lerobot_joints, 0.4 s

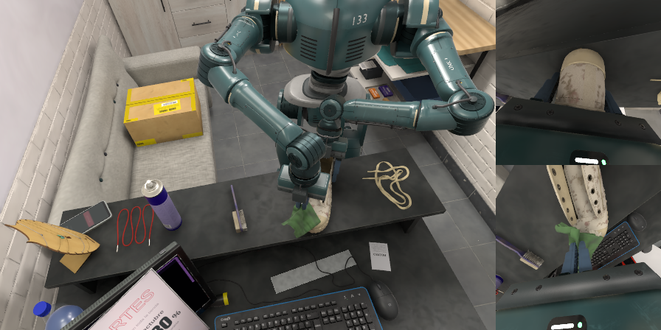R joints 101 10 -110 68 -72 78 -118, 540 -38 97, -1 0 -100, 14 99 0, 4. L joints 81 19 -103 120 -131 85 -80, 388 9 21, 44 -4 -90, 10 99 0, 66. Torso joints 486. Base. Camera 951 -30 785, -59 -19 -79, -20 98 -9
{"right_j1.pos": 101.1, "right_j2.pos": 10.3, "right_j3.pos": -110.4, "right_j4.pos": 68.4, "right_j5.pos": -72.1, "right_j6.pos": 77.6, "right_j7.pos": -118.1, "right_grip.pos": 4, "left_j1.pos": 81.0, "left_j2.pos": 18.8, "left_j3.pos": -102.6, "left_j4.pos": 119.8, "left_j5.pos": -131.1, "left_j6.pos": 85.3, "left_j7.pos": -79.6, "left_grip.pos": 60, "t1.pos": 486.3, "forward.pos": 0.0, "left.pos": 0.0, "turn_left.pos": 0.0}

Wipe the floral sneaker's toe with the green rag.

{"right_j1.pos": 96.9, "right_j2.pos": 4.3, "right_j3.pos": -110.7, "right_j4.pos": 62.5, "right_j5.pos": -73.9, "right_j6.pos": 75.4, "right_j7.pos": -119.2, "right_grip.pos": 0, "left_j1.pos": 81.0, "left_j2.pos": 18.6, "left_j3.pos": -102.7, "left_j4.pos": 119.8, "left_j5.pos": -131.3, "left_j6.pos": 85.5, "left_j7.pos": -79.5, "left_grip.pos": 51, "t1.pos": 486.3, "forward.pos": 0.0, "left.pos": 0.0, "turn_left.pos": 0.0}
